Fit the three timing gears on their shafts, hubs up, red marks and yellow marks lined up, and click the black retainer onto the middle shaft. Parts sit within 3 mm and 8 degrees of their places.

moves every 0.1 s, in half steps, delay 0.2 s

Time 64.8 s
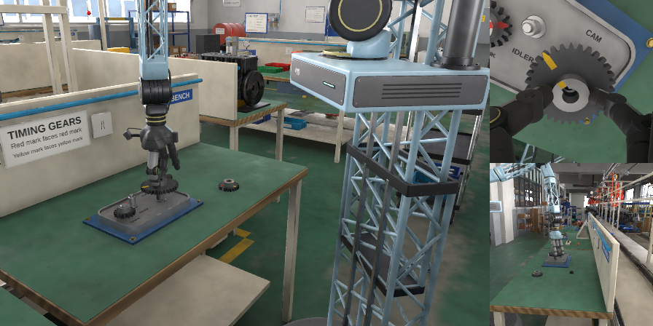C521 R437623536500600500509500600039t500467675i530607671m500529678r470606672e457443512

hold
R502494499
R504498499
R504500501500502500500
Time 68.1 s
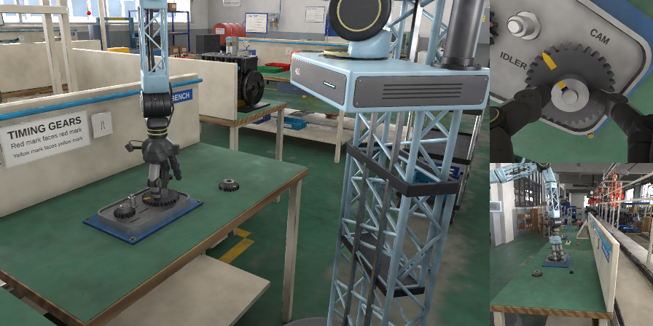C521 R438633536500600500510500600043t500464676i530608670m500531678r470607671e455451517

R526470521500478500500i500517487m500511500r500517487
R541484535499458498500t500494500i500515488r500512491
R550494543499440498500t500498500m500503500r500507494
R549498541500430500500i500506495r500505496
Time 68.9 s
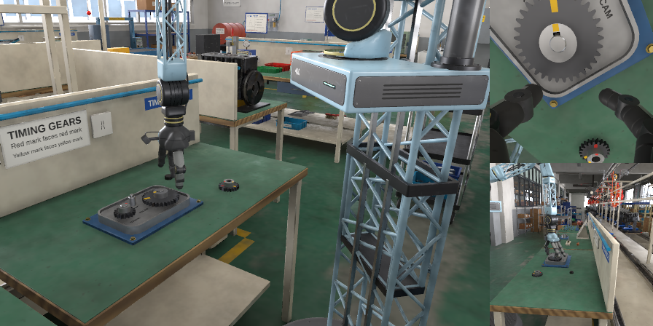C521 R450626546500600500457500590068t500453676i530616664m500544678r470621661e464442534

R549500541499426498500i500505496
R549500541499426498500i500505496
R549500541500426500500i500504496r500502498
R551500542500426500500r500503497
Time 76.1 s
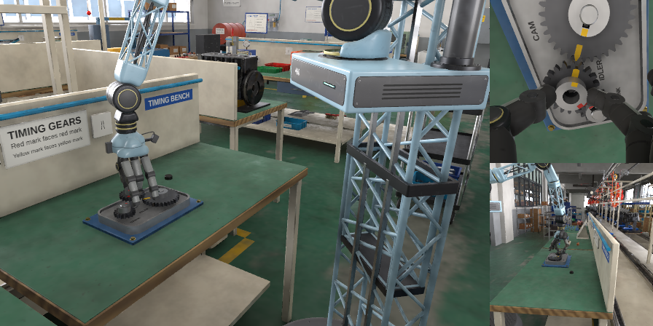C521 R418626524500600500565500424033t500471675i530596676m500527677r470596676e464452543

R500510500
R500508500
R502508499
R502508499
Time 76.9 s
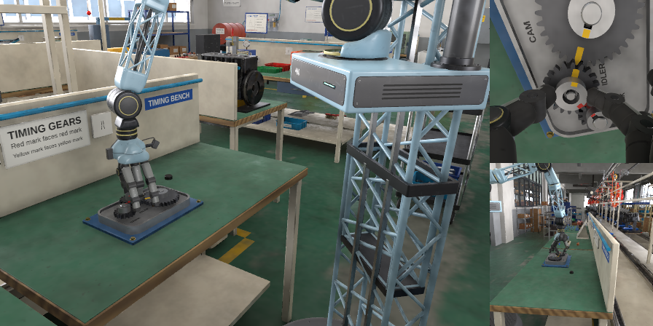C521 R418631524500600500565500424033t500471675i530596676m500527677r470596676e462456542

R502506499
hold
R503500501
hold
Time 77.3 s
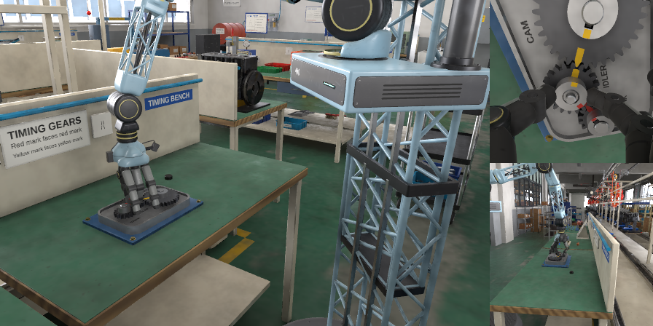C521 R418633524500600500565500424033t500470675i530596676m500526677r470596676e461458542

hold
R502500499t500513496m500479493r500499500
R502502499t500503499m500495499r500499500
Rt500499500m500501500r500501500
R500500500r500501500
R501496502t500499500m500501500
R501490502
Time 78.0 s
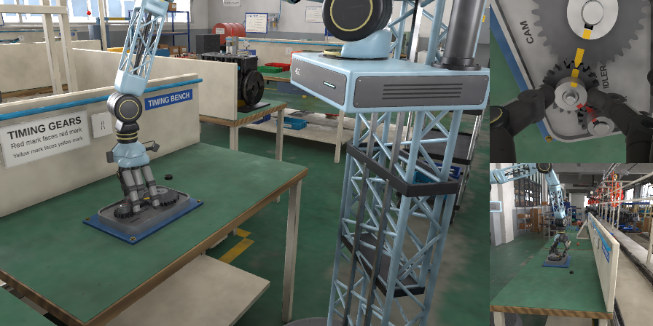C521 R418633524500600500565500424036t500469675i530596676m500528678r470596676e461458542

R502472499t500497500m500503500
R502458506500502500500t500492500i500512493m500508500r500511494
R506460538500516500500t500490500i500517490m500511500r500519488
R511472574500534500500t500493500i500517490r500520487
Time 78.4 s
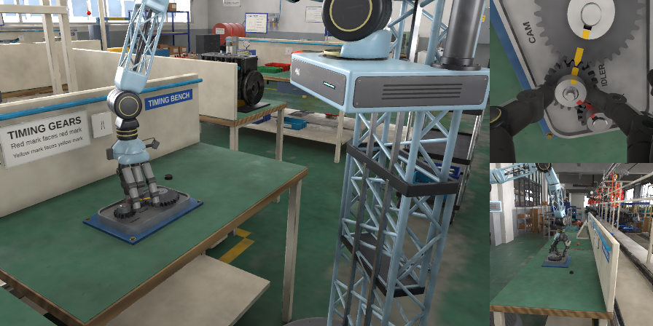C521 R418628525500600500564500423042t500466676i530597675m500531678r470598675e463454542

R517484599500554500500t500496500i500516489m500504500r500517487
R517492606500568500500i500513490r500512491
R518496608500574500500i500510492r500508494
R518498608500576500500i500506495
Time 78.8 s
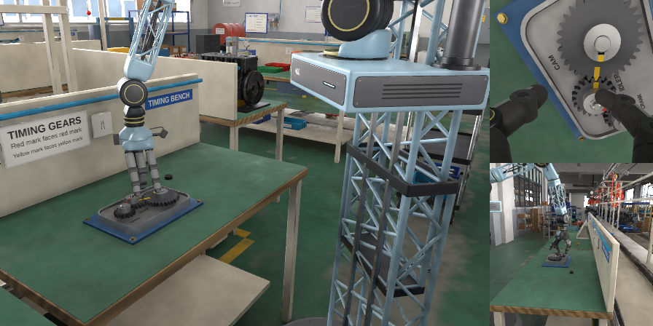C521 R422624543500600500534500406057t500459676i530618662m500539678r470620660e469450551

R518500608500576500500r500501499
R518500608500576500500
R517502606500574500500i500501499
R520504607500574500500r500502498
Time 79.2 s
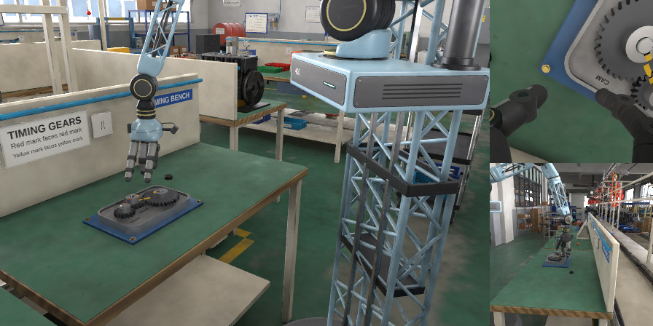C521 R425624562500600500487500401057t500459676i530624658m500539678r470624658e473450558

R519510605500574500500
R519516605500574500500
R517526598500566500500
R515536586500556500500
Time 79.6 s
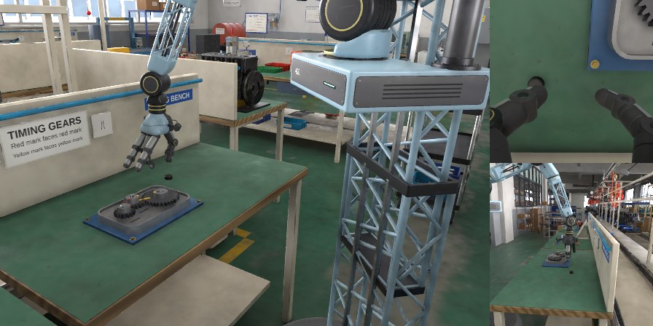C521 R429626584500600500437500422057t500459676i530624657m500539678r470622659e479453567

R509548554502536499500
R503548522
R499530503503502501500
R501510497
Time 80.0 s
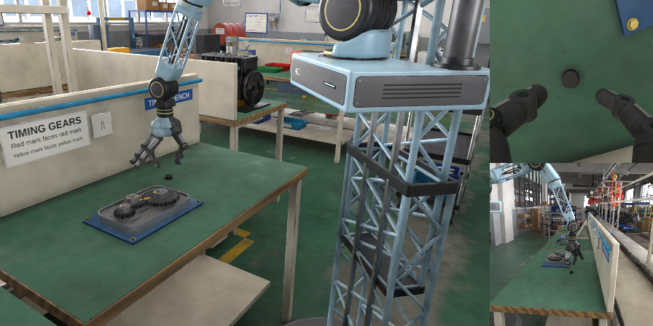C521 R431634599500600499414500448057t500459676i530624657m500539678r470622659e481462573

hold
hold
hold
hold
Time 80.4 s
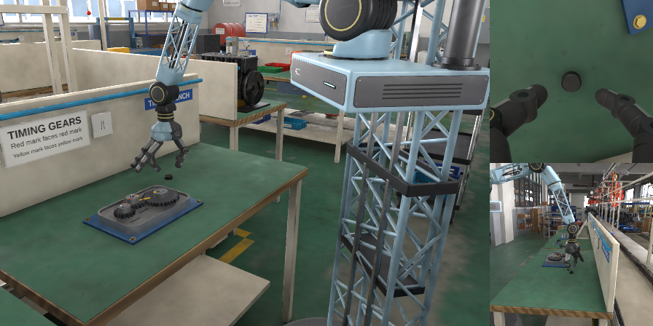C521 R431636599500600500414500448057t500459676i530624657m500539678r470622659e480465573

R498516501t500503500m500497500r500502498
R496534501t500507500m500493500
R498542501t500510500m500490500
R498536501t500512500m500489500
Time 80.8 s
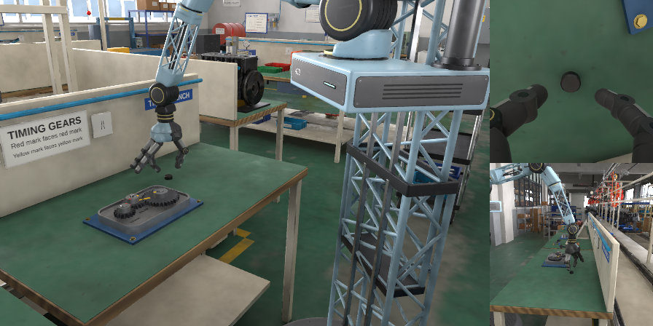C521 R431638599500600500415500448055t500460676i530624657m500538678r470622659e480466573

R500524500500500500500t500512500m500488500
R500516500t500511500m500489500
R500508500t500502500i500499501m500496499
Rt500505498i500494505m500492497r500499500
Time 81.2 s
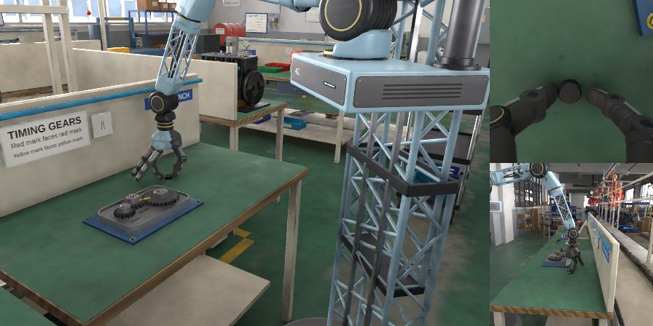C521 R431645599500600500415500448030t500472676i530624657m500525678r470622660e478473574

Rt500507497i500493506m500487495r500495504
Ri500492506m500488496r500492506
Rt500508498i500492506r500494505
Ri500492506r500496503
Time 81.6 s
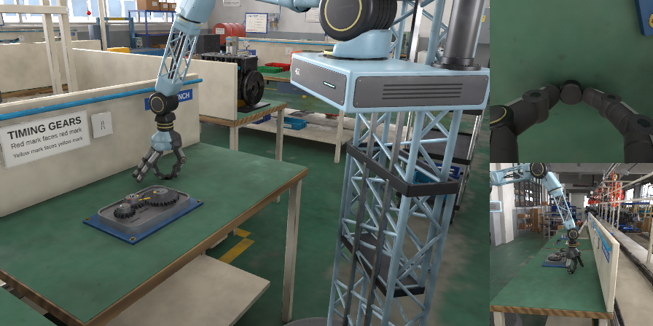C521 R431645599500600500415500448025t500474675i530619661m500522677r470616665e478473574

Ri500492505r500498501
Ri500492505
Ri500492505m500489497
Ri500492505r500496502
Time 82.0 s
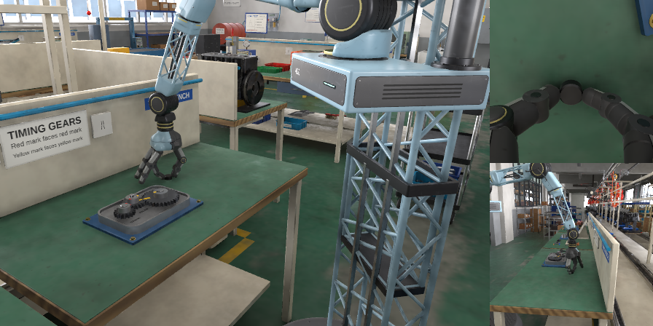C521 R431645599500600500415500448025t500475675i530610668m500522677r470609670e478473574

R499500498i500492505r500494503
R499488498i500492504r500494503
R499470498r500494503
R499444492t500507498m500488496r500494503
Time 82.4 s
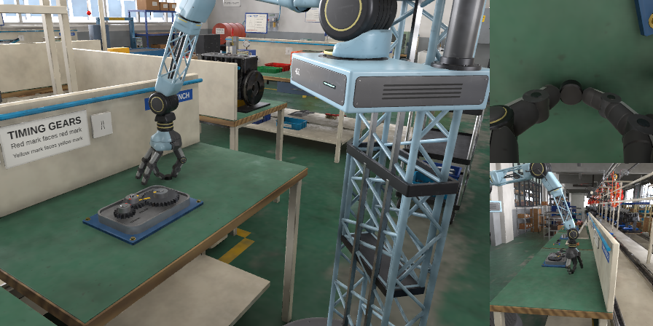C521 R431645599500600500415500448025t500475675i530600674m500523678r470603672e478473574

R498426480i500497501r500494503
R492418450
R486422423r500496502
R482438399
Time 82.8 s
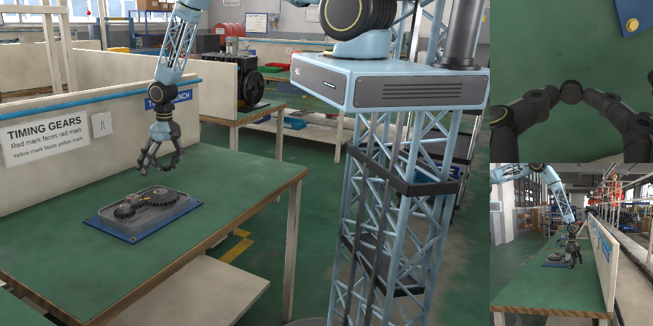C521 R430633596500600500414500448025t500475675i530595676m500523678r470598675e479464572

R481458388
R481476382
R480486380
R482494378
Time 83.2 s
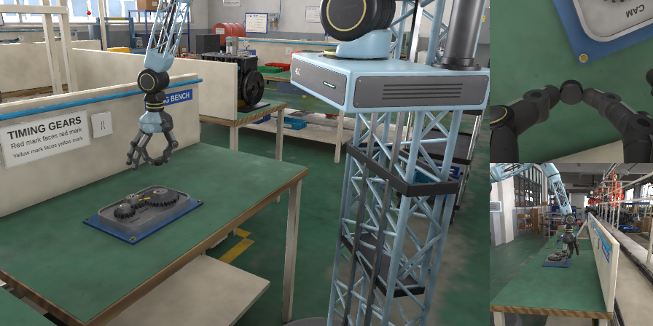C521 R427622575500600500414500448025t500475675i530594676m500523678r470595677e475449559

R480498378
R480502378
R480504378
R480504385
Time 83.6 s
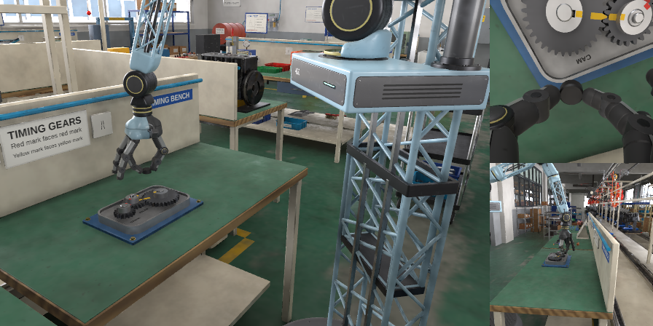C521 R422621550500600500414500448025t500475675i530594676m500523678r470595677e467445542

R483506396
R489518428
R495526459
R497520484
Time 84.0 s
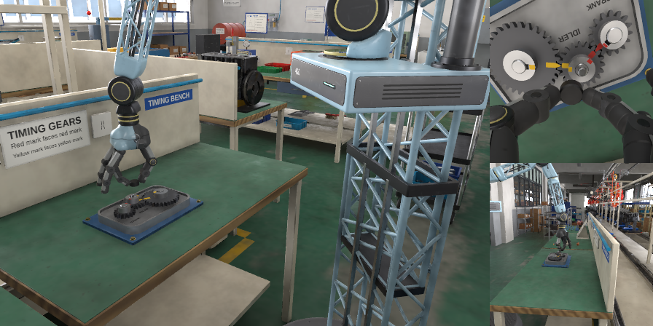C521 R419622528500600501414500448025t500475675i530594676m500523678r470595677e460444524

R499506496498500501500
hold
hold
Rt500509497i500502499m500485495r500501499
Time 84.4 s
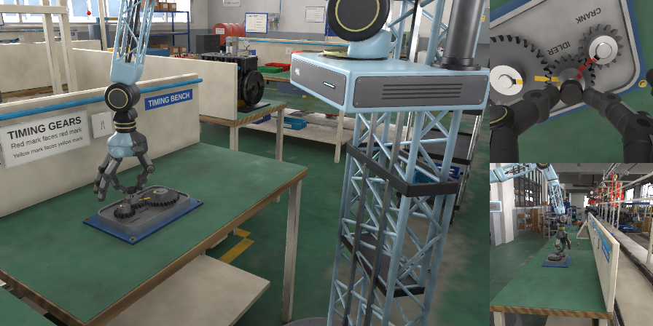C521 R418625525500600500414500448025t500475675i530594676m500523678r470595677e457447520

R499504498t500516494i500503499m500475490r500503498
R499506498t500519493i500502499m500471487r500502499
R500508500t500520493m500470487
R500510500i500498501r500499501
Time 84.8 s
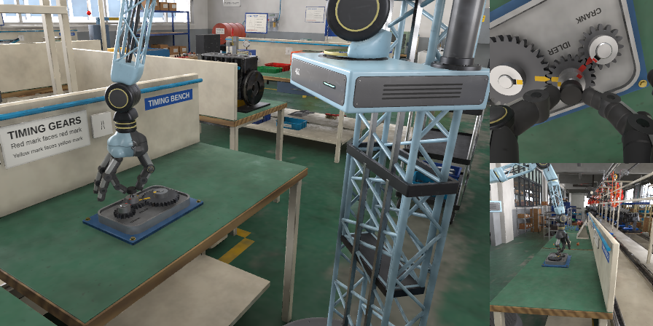C521 R418626524500600500415500448023t500475675i530596676m500522677r470596676e457447521

R500510500r500498501
R500510500
R500510500
R500512500
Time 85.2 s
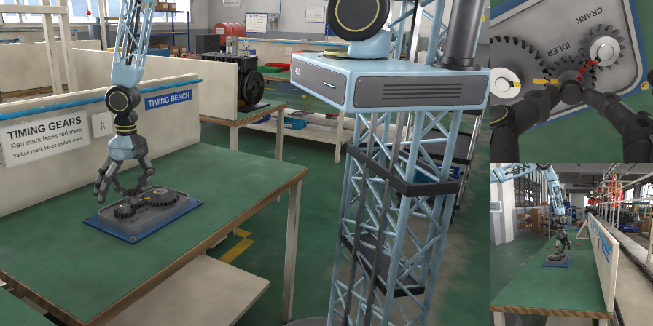C521 R418628524500600500415500448023t500476675i530595676m500522677r470596676e456449521

R500510500
R500510500
R500514500
R500518500
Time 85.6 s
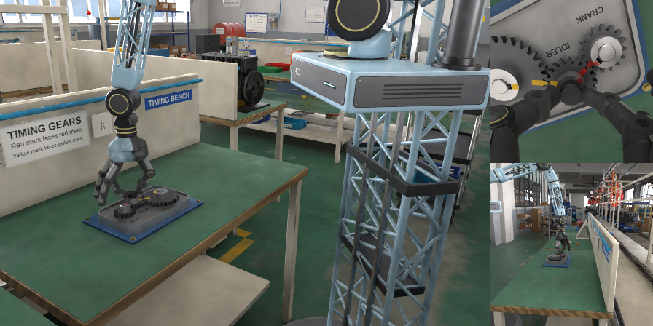C521 R418629524500600500415500448023t500476675i530595676m500522677r470595676e456451521

R502520499
R502524499
R502528499
R500500500
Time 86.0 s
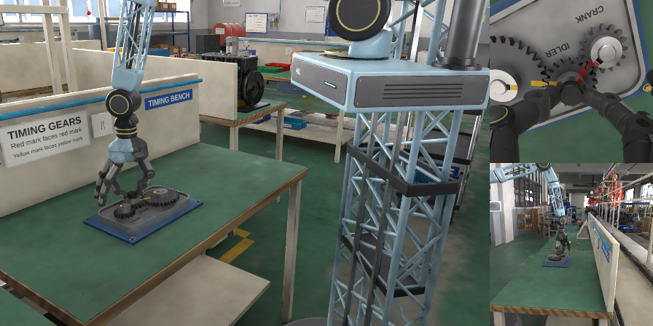C521 R418630524499600500415499448022t500476675i530595676m500521677r470595676e455451521

hold
hold
hold
hold
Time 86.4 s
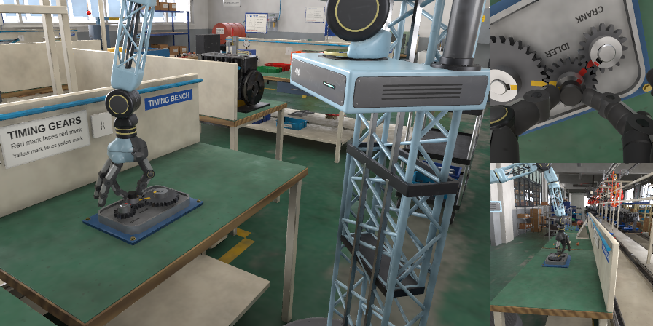C521 R418629524500600500414500448023t500475675i530595676m500521677r470595676e456451521

hold
R503500501
R503496501
hold
R500494500m500469486
